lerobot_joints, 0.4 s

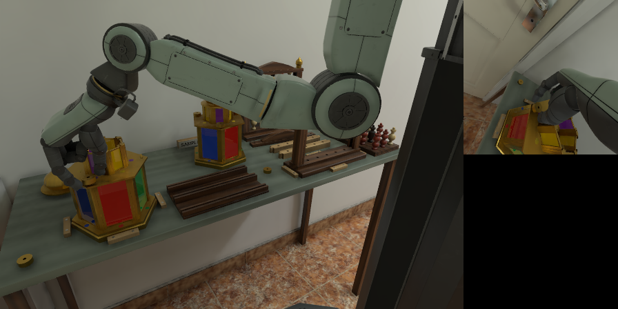R joints -4 -3 114 2 -72 -22, 551 45 155, 8 -19 -98, 93 37 0, 6, tips 3 37 149, 37 72 151, 8 52 85, -13 50 75. Torso joints 753. Base. Camera 201 469 423, 14 -89 -43, -99 -15 -1
{"j1.pos": -4.2, "j2.pos": -3.2, "j3.pos": 113.8, "j4.pos": 1.5, "j5.pos": -72.0, "j6.pos": -21.6, "grip.pos": 5, "thumb_x.pos": 3.5, "thumb_y.pos": 37.0, "thumb_z.pos": 148.9, "index_x.pos": 36.5, "index_y.pos": 72.0, "index_z.pos": 150.5, "middle_x.pos": 8.1, "middle_y.pos": 52.2, "middle_z.pos": 85.1, "ring_x.pos": -13.4, "ring_y.pos": 49.8, "ring_z.pos": 75.2, "t1.pos": 753.3, "forward.pos": 0.0, "left.pos": 0.0, "turn_left.pos": 0.0}

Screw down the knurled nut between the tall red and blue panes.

{"j1.pos": -4.2, "j2.pos": -3.2, "j3.pos": 113.8, "j4.pos": 1.5, "j5.pos": -72.0, "j6.pos": -21.6, "grip.pos": 0, "thumb_x.pos": 12.3, "thumb_y.pos": 49.4, "thumb_z.pos": 148.0, "index_x.pos": 31.6, "index_y.pos": 59.4, "index_z.pos": 147.9, "middle_x.pos": 8.1, "middle_y.pos": 52.2, "middle_z.pos": 84.7, "ring_x.pos": -13.4, "ring_y.pos": 49.8, "ring_z.pos": 74.9, "t1.pos": 753.4, "forward.pos": 0.0, "left.pos": 0.0, "turn_left.pos": 0.0}
